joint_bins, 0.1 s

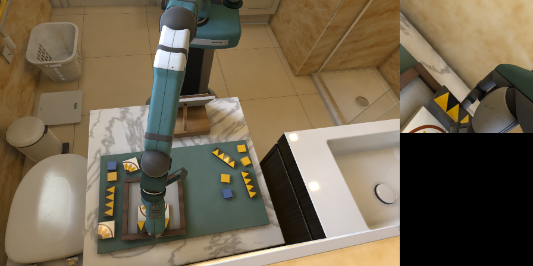R joints 7 69 52 19 -17, 828 -83 59, 4 -18 -98, 99 12 2, 14, tips 15 27 124, 15 67 125, 7 45 63. Torso joints 571. Base. Camera 936 -12 822, -49 7 -87, -1 100 9

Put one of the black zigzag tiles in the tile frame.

128 128 130 126 128 1 128 128 128 128 128 128 128 128 128 128 128 128 128
